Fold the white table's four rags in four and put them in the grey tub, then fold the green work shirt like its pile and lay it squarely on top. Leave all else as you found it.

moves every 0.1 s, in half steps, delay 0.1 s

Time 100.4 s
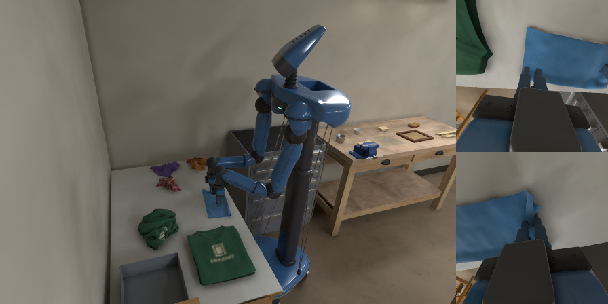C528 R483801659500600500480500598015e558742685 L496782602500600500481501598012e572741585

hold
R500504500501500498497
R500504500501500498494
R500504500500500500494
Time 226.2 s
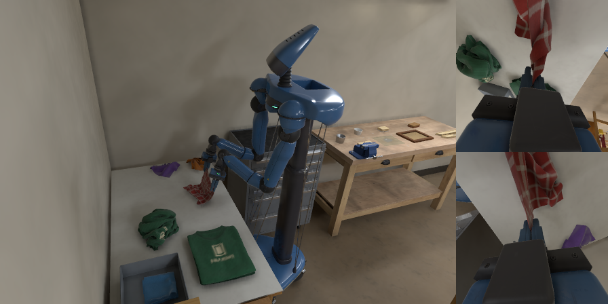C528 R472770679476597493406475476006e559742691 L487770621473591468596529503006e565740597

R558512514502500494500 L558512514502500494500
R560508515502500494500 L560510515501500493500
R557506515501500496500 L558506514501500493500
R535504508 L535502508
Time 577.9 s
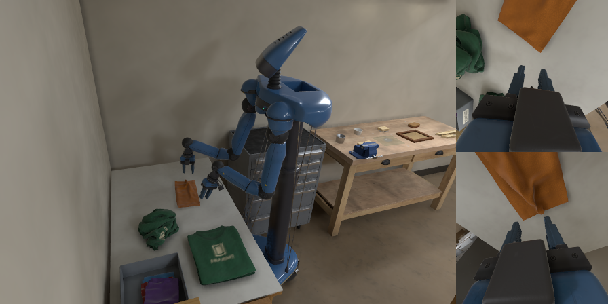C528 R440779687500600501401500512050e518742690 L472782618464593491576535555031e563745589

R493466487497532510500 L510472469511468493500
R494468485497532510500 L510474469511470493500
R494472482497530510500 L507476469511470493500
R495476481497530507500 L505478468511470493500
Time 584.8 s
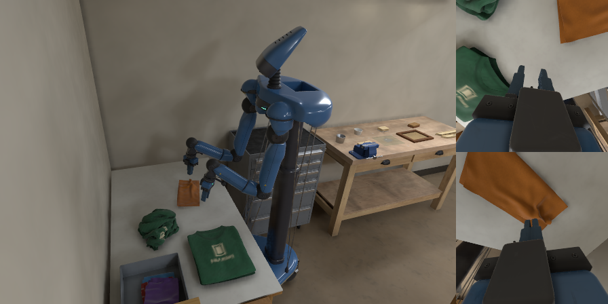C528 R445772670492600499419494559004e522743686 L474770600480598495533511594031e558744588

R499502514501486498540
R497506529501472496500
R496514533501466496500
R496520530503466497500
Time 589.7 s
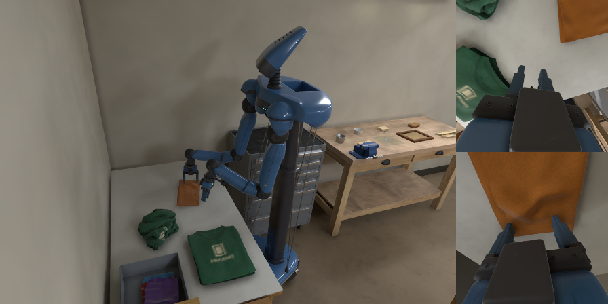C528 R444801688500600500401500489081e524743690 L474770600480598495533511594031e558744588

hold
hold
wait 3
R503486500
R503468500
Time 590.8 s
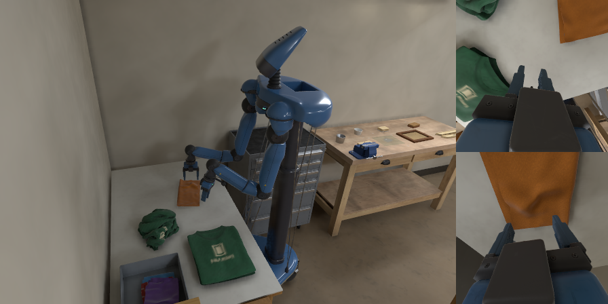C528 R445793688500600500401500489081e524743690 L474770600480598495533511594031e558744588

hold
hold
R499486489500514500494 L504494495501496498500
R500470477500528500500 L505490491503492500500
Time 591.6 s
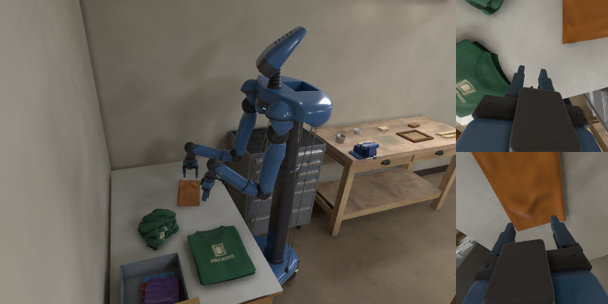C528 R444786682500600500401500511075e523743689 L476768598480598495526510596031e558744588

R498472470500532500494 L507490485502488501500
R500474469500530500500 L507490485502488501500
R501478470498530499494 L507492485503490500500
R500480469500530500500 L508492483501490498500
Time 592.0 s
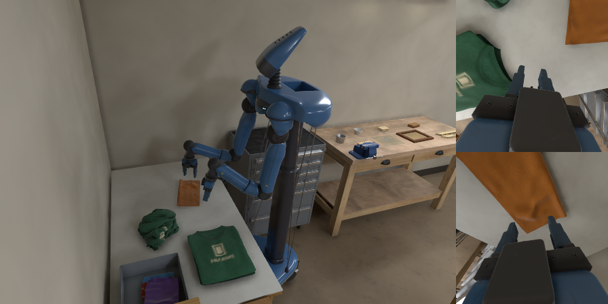C528 R444779676500600500406500534065e520742687 L477766595480598495517508598031e559744587

R497482469499532504495 L507494482501488498500
R497484469497532507500 L507494482502488501500
R500490469496530505500 L509496482502490501500
R501492467497530500500 L509498482503490500500
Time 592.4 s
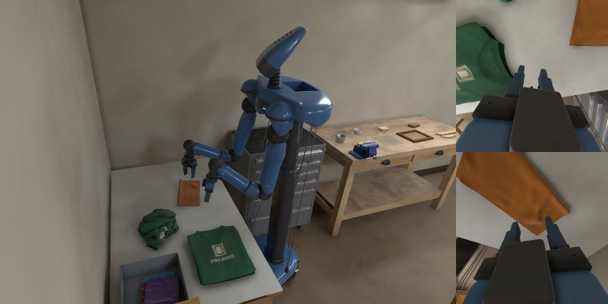C528 R444775669497600499417498556054e520742686 L479764591481598495509506599031e560745587

R499494466498530499500 L509498482503488500500
R499496463498530499500 L508500481502488501500
R501496464497532500500 L508500481502488501500
R501496464497532500500 L509500479503488500500
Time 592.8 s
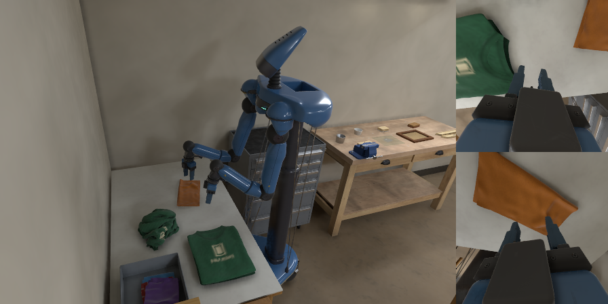C528 R444774661497600499433499574054e518742684 L481764587481598496500505600031e562745586

R499496463498530499500 L510500478503486500500
R499498463498530499500 L512500476502486501500
R500498462497530500500 L510500475502488501500
R500498462499530502500 L510500475503488500500
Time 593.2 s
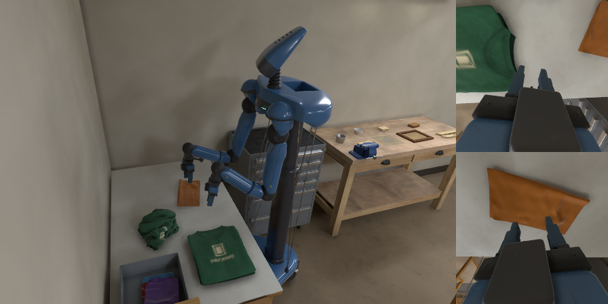C528 R444773653497600498452500588054e516741681 L483764582481598496490503599031e564745586

R501498460498532499500 L510498475503488500500
R501498460498532499500 L511498473502488501500
R501498460501530496500 L511500473502488501500
R503498461503528493500 L510500475502488501500
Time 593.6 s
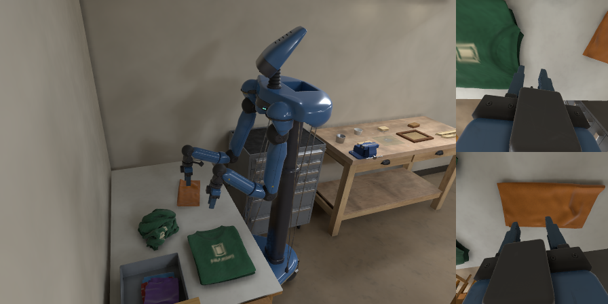C528 R444773644496600498475501597054e515740678 L485764576481598496481501598031e566745586

R503498477502518494500 L505500484500492500500
R501500493 L502500494
hold
hold
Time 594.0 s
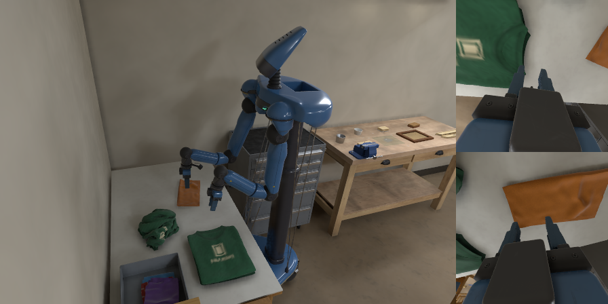C528 R444773639500600500489500599054e512738675 L487764572481598495476500597031e567745586

hold
hold
R503518484500502500500
R505538468503504500500
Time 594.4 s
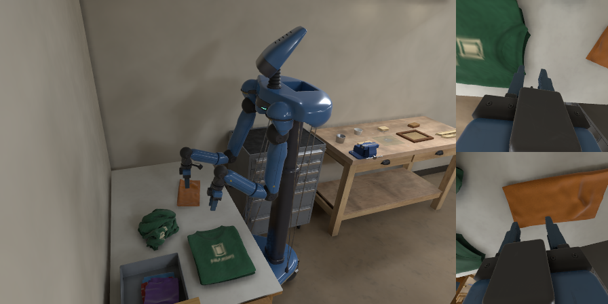C528 R444773639500600500488500599054e512738675 L487764573481598495476500597031e567745586

R508546465504502501500
R507546469503502503500
R506548474502504501500
R505548478503504500500
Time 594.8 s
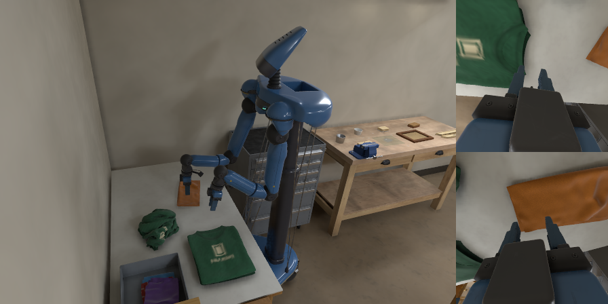C528 R445783632500600503491497600054e513738672 L487764573481598495476500597031e567745586

R504548483
R503550487502502501500
R502552491
R502550494
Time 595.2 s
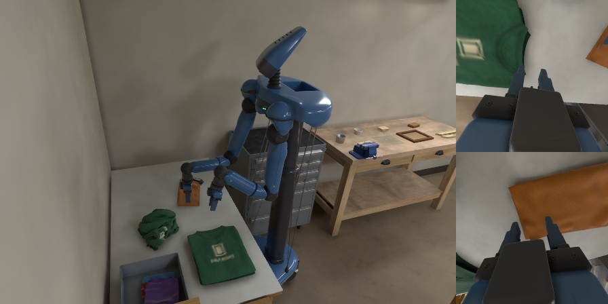C528 R446794628500600505493495600054e512738671 L487764573481598495476500597031e567745586

R501530496
hold
hold
hold
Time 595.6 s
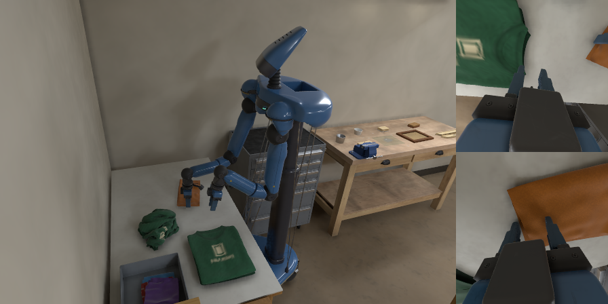C528 R446801627500600505493495600054e512738670 L487764573481598495476500597031e567745586

R502500501
hold
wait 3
R502498501500500500497
hold
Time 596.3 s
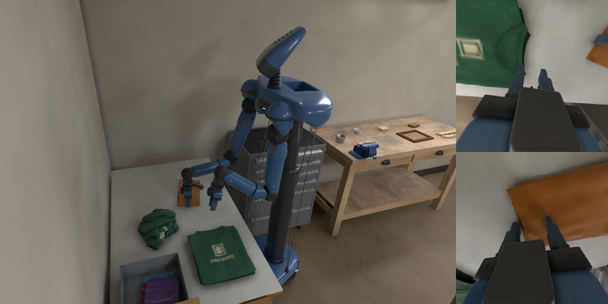C528 R447801627499600504493495600054e513738670 L487764573481598495476500597031e567745586

hold
hold
R500500500500500500497
hold
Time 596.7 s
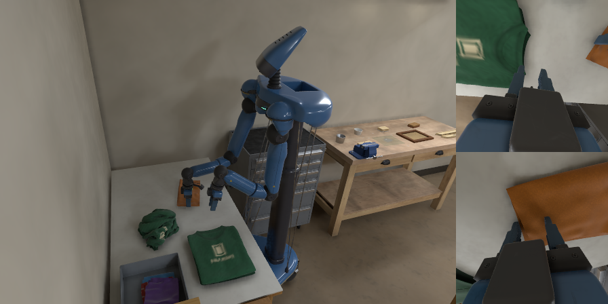C528 R447801627499600504493495600051e513738670 L487764573481598495476500597031e567745586

R500500500500500500497
hold
R500500500500500500497
hold
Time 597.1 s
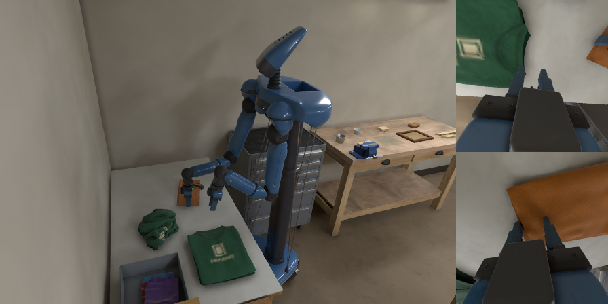C528 R447801627500600505493495600045e513738670 L487764573481598495476500597031e567745586

R500498500500500500497
hold
R500500500500500500497
R500502500
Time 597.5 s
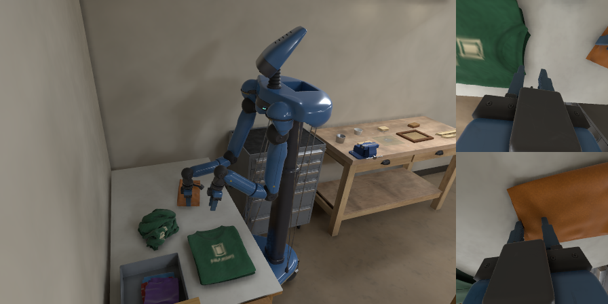C528 R447801627500600505493495600039e513738670 L487764573481598495476500597031e567745586

R500502500500500500497
hold
R502502501500500500497
R502504501
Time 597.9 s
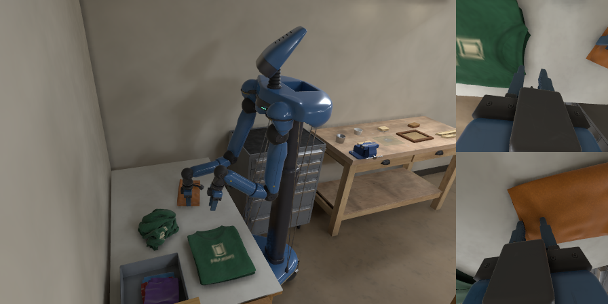C528 R447801627500600504493496600033e513738670 L487764573481598495476500597031e567745586

R499506502500500500497
hold
R500506503500500500497
hold
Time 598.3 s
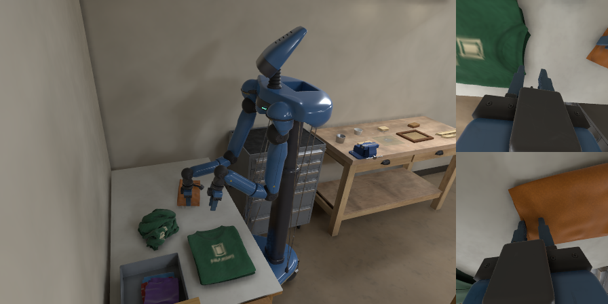C528 R447801627499600504493496600027e512738670 L487764573481598495476500597031e567745586

R502506501503500500497
hold
R500506503501500498497
hold
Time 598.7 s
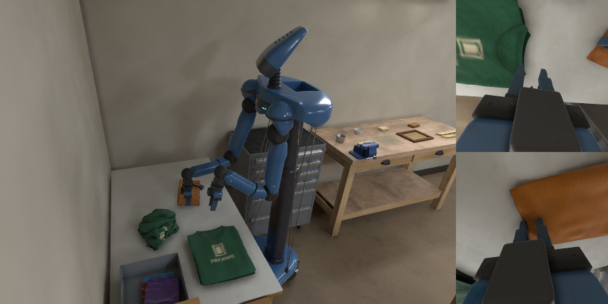C528 R447801627499600504493496600021e512738670 L487764573481598495476500597031e567745586

R500506503500500500497
hold
R500508503502500501497
hold
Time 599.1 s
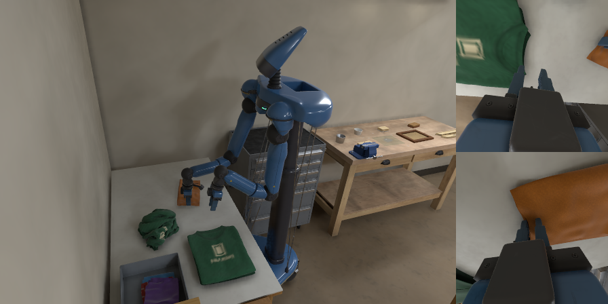C528 R447801627500600504493496600016e512738670 L487764573481598495476500597031e567745586

R502506501501500498497
hold
R500506503500500500497
R502508504
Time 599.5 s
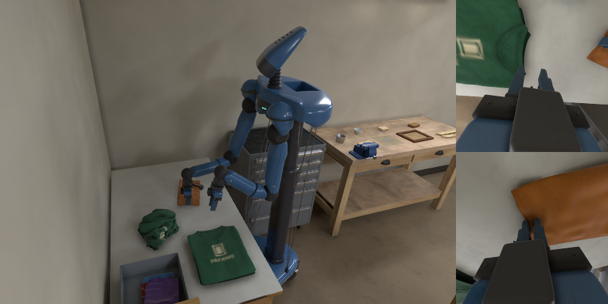C528 R447801627500600504493496600012e512738670 L487764573481598495476500597031e567745586

R502508504
hold
R502506504
R501508508
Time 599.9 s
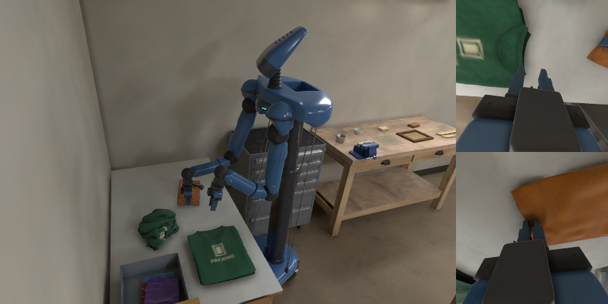C528 R447801627499600504493496600010e513738670 L487764573481598495476500597031e567745586

R501508511501502498497
R501508511501502498507
R501506511
R503508513501500498507
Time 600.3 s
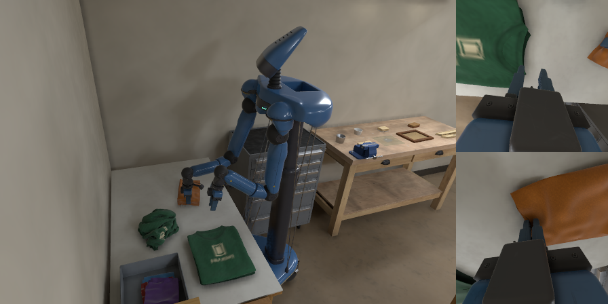C528 R446801628499600504493496600006e513738671 L487764573481598495476500597031e567745586

R501510514501500498507
R500510513501500498507
R503508513
R503508513
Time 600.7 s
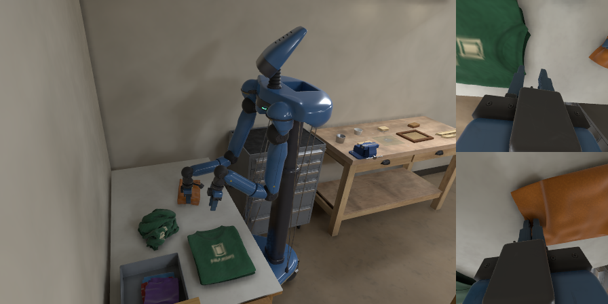C528 R446801630499600505493495600006e513738672 L487764573481598495476500597031e567745586

R502510510500500500507
R502508507
R502508504501500498500
R502508504
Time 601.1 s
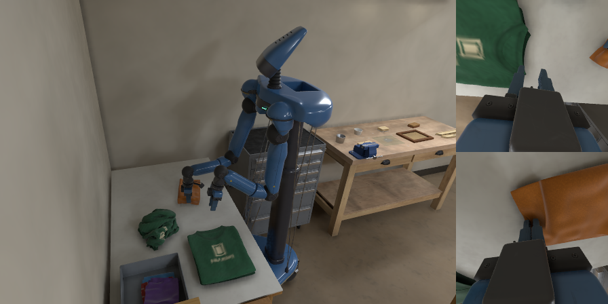C528 R446801632499600504493496600006e514739673 L487764573481598495476500597031e567745586

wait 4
R502508504501500498504
hold
hold
R502510501498500499504
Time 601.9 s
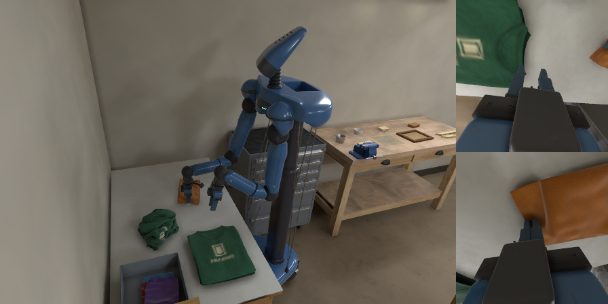C528 R446800632499600505493495600005e514739672 L487764573481598495476500597031e567745586

hold
hold
R502510501501500498500
hold
hold
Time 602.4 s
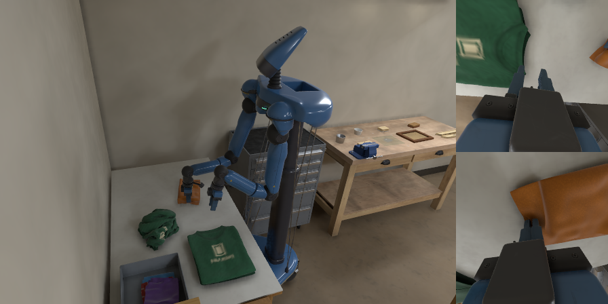C528 R446800632499600505493495600004e514739672 L487764573481598495476500597031e567745586

R499486507
R501472514
R500464516498500499504
R500460513500500500500
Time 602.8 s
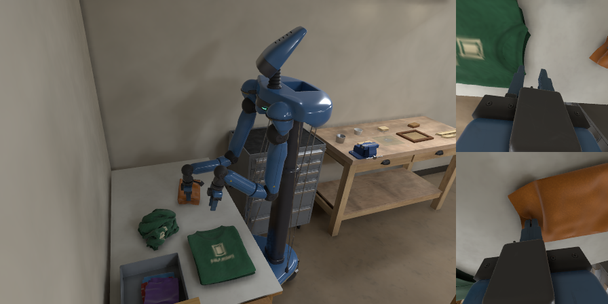C528 R446797633499600505493495600002e514739673 L487764573481598495476500597031e567745586

R501474508
R500492503
hold
hold
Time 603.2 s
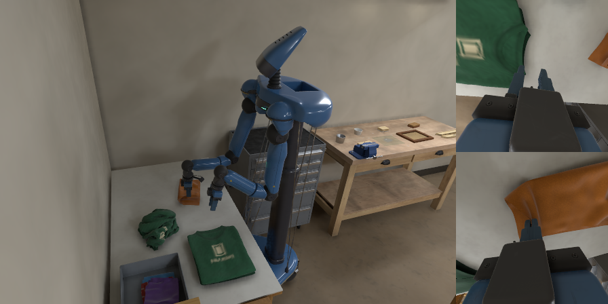C528 R446792635499600505493495600002e515739674 L487764573481598495476500597031e567745586

hold
hold
hold
R501514496
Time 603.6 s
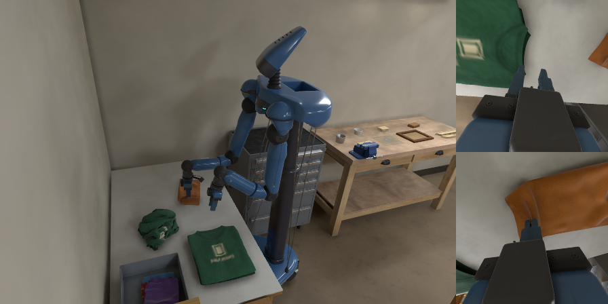C528 R446792635499600505493495600002e515739674 L487764573481598495476500597031e567745586

R502528491
R502532488498502499500
R500528490
R501518496
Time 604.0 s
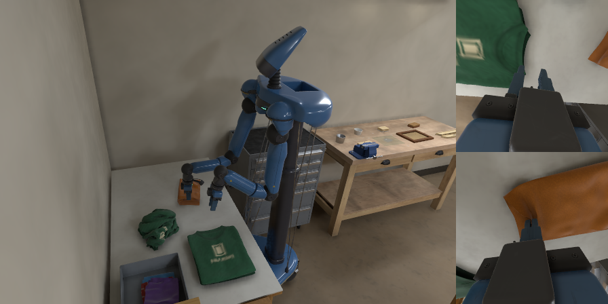C528 R446797633500600504494496600002e514739673 L487764573481598495476500597031e567745586

hold
hold
hold
R499500489499498502540
